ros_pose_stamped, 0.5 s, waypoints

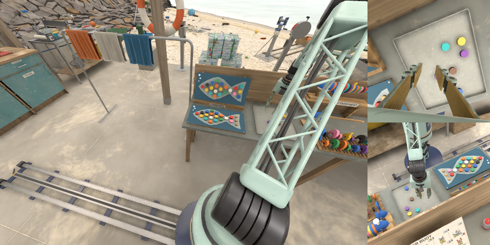R 415 -811 91, 0 2 -100, -95 -33 -1, 46. Base. Camera 51 173 772, 60 -32 -73, -46 -89 0
pose: {position: {x: 0.4155, y: -0.8109, z: 0.0909}, orientation: {x: -0.814, y: 0.581, z: 0.006, w: 0.009}}
gripper: {position: 0.0462}
base: {forward: 0.0000, left: 0.0000, turn_left: 0.000}

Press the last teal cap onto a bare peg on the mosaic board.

pose: {position: {x: 0.3911, y: -0.9004, z: 0.0659}, orientation: {x: -0.814, y: 0.581, z: 0.001, w: 0.001}}
base: {forward: -0.0001, left: 0.0000, turn_left: 0.000}
